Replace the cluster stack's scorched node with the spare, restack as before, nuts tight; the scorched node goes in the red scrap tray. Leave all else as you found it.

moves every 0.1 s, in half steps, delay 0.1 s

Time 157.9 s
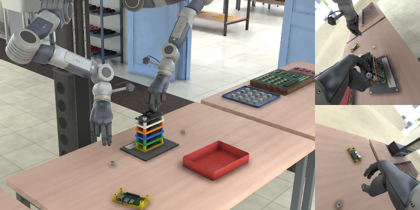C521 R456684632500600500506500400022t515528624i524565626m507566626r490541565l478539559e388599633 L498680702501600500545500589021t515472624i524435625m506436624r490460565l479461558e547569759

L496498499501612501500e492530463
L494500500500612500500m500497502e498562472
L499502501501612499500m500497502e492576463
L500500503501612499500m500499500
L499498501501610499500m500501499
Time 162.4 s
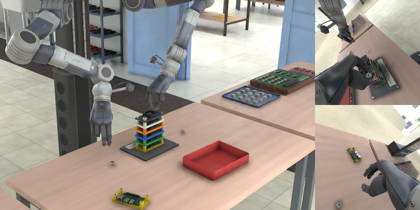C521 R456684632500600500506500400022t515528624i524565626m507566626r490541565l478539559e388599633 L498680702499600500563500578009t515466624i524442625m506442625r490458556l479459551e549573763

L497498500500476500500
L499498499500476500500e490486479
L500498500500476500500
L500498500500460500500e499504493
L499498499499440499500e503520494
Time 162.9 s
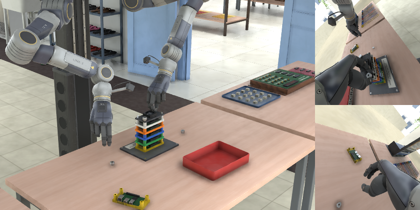C521 R456684632500600500506500400022t515528624i524565626m507566626r490541565l478539559e388599633 L498680702500600500544500590009t515466624i524443625m506442625r490458556l479459551e545566756

L500498500499430499500e510544507
L500500500500416500500e511572509
L500500500500400500500
L500498500500390500500e488604470
L500498500500388500500e474604456
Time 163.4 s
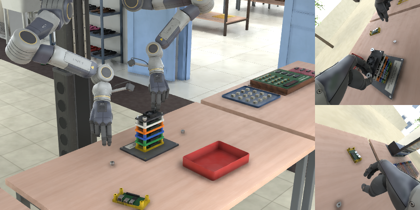C521 R455684632500600500506500400022t515528624i524565626m507566626r490541565l478539559e388599633 L498680702499600500473500596009t515466624i524443625m506442625r490458556l479459551e547581756

L500500500500388497500
L501500501500388497500e453598454
L501498501499390499500e450578457
L501500501500394500500e452568468
L500500503501426499500
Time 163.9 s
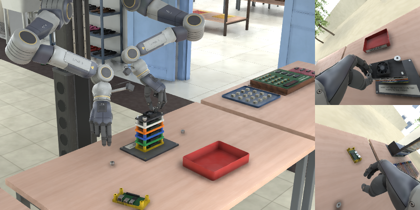C521 R455684631500600500506500400022t515528624i524565626m507566626r490541565l478539559e388599633 L498680702500600500403500524009t515466624i524443625m506442625r490458556l479459551e537607744

L501498504501468499500
hold
L501500504
Lt502489497i499505499m500504499r500499500
L500500503499504499500t501495498i499502499m500502499
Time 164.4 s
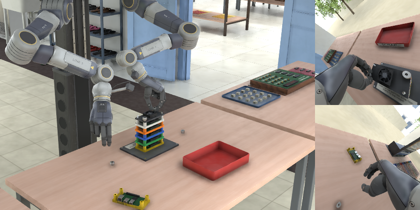C521 R455684631500600500506500400022t515528624i524565626m507566626r490541565l478539559e388599633 L498680702500600500401500490009t515466624i524443625m506442625r490458556l479459551e532614742

Lt500501500i500500499m500499500r500501500
L501500501500508500500t500502500i500498500m500498500r500501500
L501500501500516500500t500503500i500497500m500497500
L501498501499546501500t500504500i500496500m500496500e523466509
L501498501499584501500
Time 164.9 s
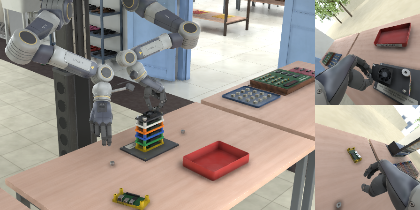C521 R455684632500600500506500400022t515528624i524565626m507566626r490541565l478539559e388599633 L498680702500600500400500497014t515469624i524440625m506440625r490458556l479459551e533613742

L500498503500606500500i500497500m500497500r500501502l500501501e548414526
L499500504500612500500r500503503l500502505e546400533
L499500504500612500500i500498500r500501506
L499500504500612500500r500500504e546430584
L499498504500610500500m500499500r500500503l500500502e542460612
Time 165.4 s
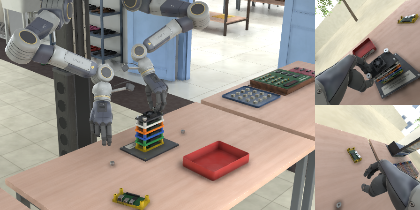C521 R455684632500600500506500400022t515528624i524565626m507566626r490541565l478539559e388599633 L498680702500600500431500572021t515472624i524436625m506436625r490460559l478460554e544591750

L500496503499608501500r500500502
L503496500499608501500r500500502l501500502
L501498499499606501500r500500502
L499498496499608501500r500500502l500500502
L497498497499610501500l500500502
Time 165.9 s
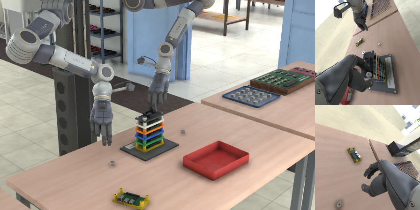C521 R456684632500600500506500400022t515528624i524565626m507566626r490541565l478539559e388599633 L498680703501600500536500593022t515472624i524435625m506435625r490460564l479461558e548573762

L496498499500612503500i499500501m500499501e477484442
L496498501501612501500e486520455
L496500501501612501500m500497502e499560473
L499502501501612499500e498580472
L501500501501610499500e485574456
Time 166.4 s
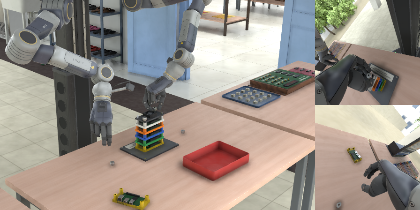C521 R455684632500600500506500400022t515528624i524565626m507566626r490541565l478539559e388599633 L498680702499600499599501513022t515472624i523435626m506435626r490460566l479461560e544572750

L500500500501610499500m500500499
L497500500501602499500
L493498498500588500500
L494498500500562500500
L497498503500528500500
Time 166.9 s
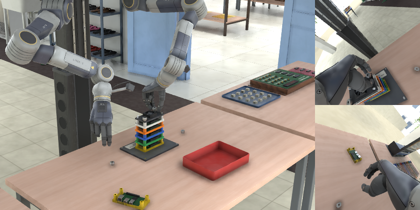C521 R455684631500600500506500400022t515528624i524565626m507566626r490541565l478539559e388599633 L499680702500600500567500425022t515472624i523435626m506434625r490460566l479461560e536582735

hold
hold
hold
L499500501500498500500t500495500i500506499m500504500
L497498503500496500500
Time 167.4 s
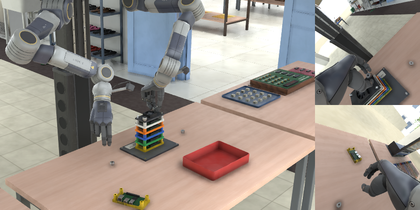C521 R456684632500600500506500400022t515528624i524565626m507566626r490541565l478539559e388599633 L498680702500600500557500418022t515472624i523435626m506434625r490460566l479461560e534582732

L497498503500496500500i500505500m500504500
L500498503500494500500t500496500i500504500m500504500
L500500503500490500500t500501500i501500500m500504500
L500500503500480500500i500499500m500504500
L500500503500444500500t501495499i500502500m500501500
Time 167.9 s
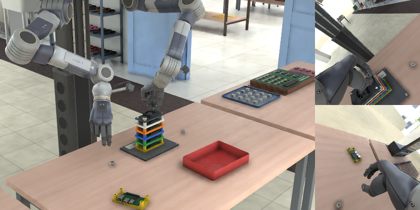C521 R455684632500600500506500400022t515528624i524565626m507566626r490541565l478539559e387599633 L498680702500600500561500421012t515468625i524441625m506440625r490460566l479461560e535582733

L500500503500408500500t501490498i499505499m500502499r500499498l500500498
L501498504499392501500t501489497i499506498m500503498r500500497l501500497
L501498504497388500500t501491498
L500498503500388500500t502490497i499507498m500504498r500500497l501499497
L499498501500388500500t502489497m500505498r500500497
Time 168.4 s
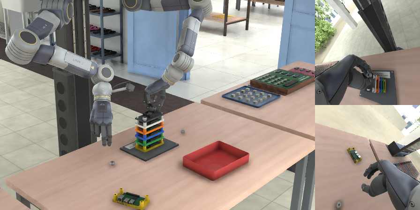C521 R456684632500600500506500400022t515528624i524565626m507566626r490541565l478539559e387599633 L498680702500600500599500490009t514466624i524441625m506441625r490460563l479461557e545581751

L499498501500388500500t503488497i498508498m500506498r500500497l500500498
L497498503499390501500t503487496m499506497r500500497l500500498
L499500501497400500500l500500498
L497498500497412500500r499499498l500499498
L497498497499412499500m500505498l500499498e484486457
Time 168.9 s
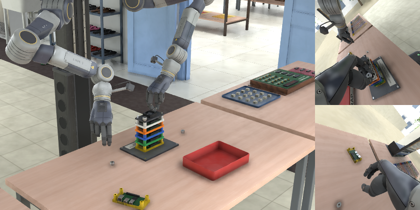C521 R456684632500600500506500400022t515528624i524565626m507566626r490541565l478539559e387599633 L498680702499600500567500575009t514466624i524442626m506442625r491460559l479460554e547570760

L497498497499402499500e500534483
L500500500501392499500m500503499r500499499l500499499e509574494
L501500501501388499500
L499500501501388499500e488602464
L500500500501390499500r500499499e471604453
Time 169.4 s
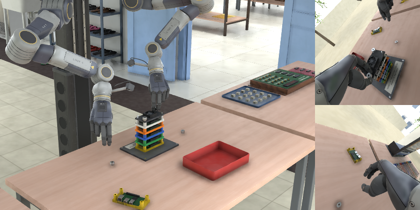C521 R455684632500600500506500400022t515528624i524565626m507566626r490541565l478539559e388599633 L498680702499600500469500595009t515467624i524443626m506443624r490458557l478458551e546581755

L500500500500390497500e461602451
L500500500500388497500e453596454
L499500501501394499500e452576460
L499500501501408499500
L500498503499432499500e471542484
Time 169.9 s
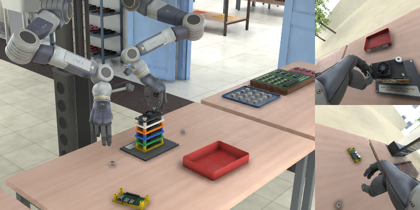C521 R455684632500600500506500400022t515528624i524565626m507566626r490541565l478539559e388599633 L498680702499600500402499522008t515466624i524442626m506443625r490458556l478458551e536606743

L500496503499466499500
L501494501500492500500i498508497m500503499r500499500
L501494501
L500494503
hold
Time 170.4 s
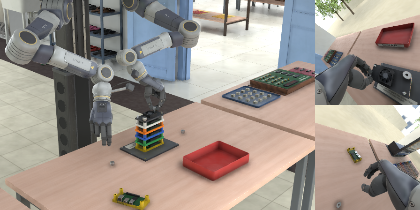C521 R455684632500600500506500400022t515528624i524565626m507566626r490541565l478539559e388599633 L498679702500600500400500490009t515466624i523442626m506443625r490457556l478458551e533611741

hold
L501482501
L507464504
L518462510
R501498504 L534472517500502500500
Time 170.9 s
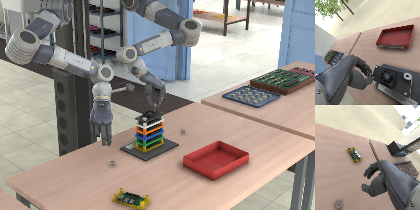C521 R455684631500600500506500400022t515528624i524565626m507566626r490541565l478539559e388599633 L499675702500600500400500491009t515466624i523442626m506443625r490457556l478458551e534610742

R511492517e518500496 L553488523e536470543
R524486536500502500500e535506496 L567506529500504500500e540470556
R540478556500504500500e555518497 L572530531500504500500t501487496i499509497e534482564
R550474571500504500500e572528500 L572552531500504500500e523492561
R555470580499504501500e583532505 L566570528500504500500e518502553
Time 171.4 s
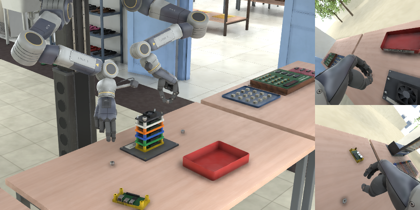C521 R460681638501600500504500400022t515529624i524565626m507566626r490541565l478539559e394600633 L513674708500600500400500493009t515466624i524442626m506443625r490457556l478458551e543604754

R557470584500504500500e593532513 L560578525499504499500e509510544
R557470584500506500500e597530520 L555582522499504499500e504514535
R555472583500506500500e597528528 L552582522500504500500e501516530
R557478581500504500500e596526535 L552580522500504500500e495532538
R555484580500504500500e598510538 L548578520499504499500e488548545
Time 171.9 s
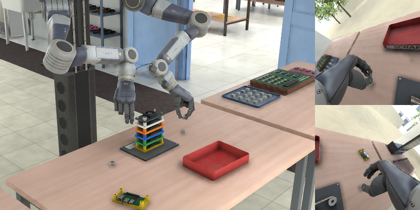C521 R475674658500600500500500400022t515528624i524565626m507566626r490541565l478539559e419609637 L529694714500600500400500497008t515466624i524442626m506442625r490457556l478458551e545606766

R547494569500504500500e590494535 L534572517499504499500e481556544
R537506556500504500500e566498533 L518562510e480550525
R524524536e538512527 L507546504500502500500
R511538517e517518520 L500530500
R503538506 L496514499
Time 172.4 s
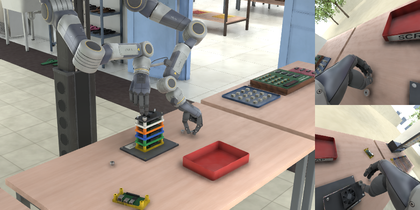C521 R488674677499600499496499400022t515528624i524565626m507566626r490541565l478539559e440611647 L539715718500600500400500500008t515466624i524442626m506442625r490457556l478458551e541618774

R499530501
R499516501
R499504501
Li498509496
hold
